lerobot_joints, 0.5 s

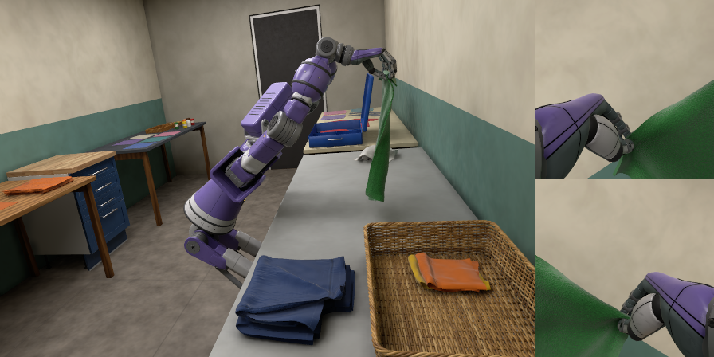R joints 164 31 -66 59 -116 79 -154, 657 -215 529, 56 4 -83, 83 -1 56, 2, tips 13 42 123, 19 58 126, 3 58 126, -12 51 122. L joints 167 4 -69 46 56 -81 39, 658 11 532, 56 -1 -83, -83 0 -56, 0, tips 17 -42 123, 21 -56 126, 4 -53 125, -12 -49 121. Torso joints 255. Base. Camera 542 -1567 608, -23 93 -28, 97 20 -12
{"right_j1.pos": 163.8, "right_j2.pos": 30.9, "right_j3.pos": -65.8, "right_j4.pos": 59.0, "right_j5.pos": -115.7, "right_j6.pos": 79.0, "right_j7.pos": -154.0, "right_grip.pos": 2, "right_thumb_x.pos": 13.5, "right_thumb_y.pos": 41.5, "right_thumb_z.pos": 123.0, "right_index_x.pos": 19.0, "right_index_y.pos": 58.1, "right_index_z.pos": 125.8, "right_middle_x.pos": 3.2, "right_middle_y.pos": 58.1, "right_middle_z.pos": 126.0, "right_ring_x.pos": -12.3, "right_ring_y.pos": 50.5, "right_ring_z.pos": 121.9, "left_j1.pos": 166.9, "left_j2.pos": 3.9, "left_j3.pos": -68.7, "left_j4.pos": 45.9, "left_j5.pos": 55.7, "left_j6.pos": -80.7, "left_j7.pos": 39.0, "left_grip.pos": 0, "left_thumb_x.pos": 17.3, "left_thumb_y.pos": -41.8, "left_thumb_z.pos": 123.1, "left_index_x.pos": 21.3, "left_index_y.pos": -56.1, "left_index_z.pos": 125.7, "left_middle_x.pos": 4.4, "left_middle_y.pos": -53.1, "left_middle_z.pos": 124.8, "left_ring_x.pos": -12.2, "left_ring_y.pos": -49.2, "left_ring_z.pos": 121.4, "t1.pos": 254.9, "forward.pos": 0.0, "left.pos": 0.0, "turn_left.pos": 0.0}

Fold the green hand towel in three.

{"right_j1.pos": 163.8, "right_j2.pos": 30.9, "right_j3.pos": -65.8, "right_j4.pos": 59.0, "right_j5.pos": -115.7, "right_j6.pos": 79.0, "right_j7.pos": -154.0, "right_grip.pos": 0, "right_thumb_x.pos": 17.6, "right_thumb_y.pos": 62.6, "right_thumb_z.pos": 114.0, "right_index_x.pos": 19.5, "right_index_y.pos": 41.8, "right_index_z.pos": 119.5, "right_middle_x.pos": 4.1, "right_middle_y.pos": 48.7, "right_middle_z.pos": 121.6, "right_ring_x.pos": -12.3, "right_ring_y.pos": 51.2, "right_ring_z.pos": 121.9, "left_j1.pos": 167.0, "left_j2.pos": 3.9, "left_j3.pos": -68.7, "left_j4.pos": 45.9, "left_j5.pos": 55.7, "left_j6.pos": -80.7, "left_j7.pos": 39.0, "left_grip.pos": 0, "left_thumb_x.pos": 17.3, "left_thumb_y.pos": -56.2, "left_thumb_z.pos": 117.2, "left_index_x.pos": 20.2, "left_index_y.pos": -43.8, "left_index_z.pos": 120.8, "left_middle_x.pos": 4.4, "left_middle_y.pos": -50.1, "left_middle_z.pos": 122.6, "left_ring_x.pos": -12.2, "left_ring_y.pos": -49.2, "left_ring_z.pos": 121.4, "t1.pos": 254.9, "forward.pos": 0.1, "left.pos": 0.0, "turn_left.pos": 0.0}
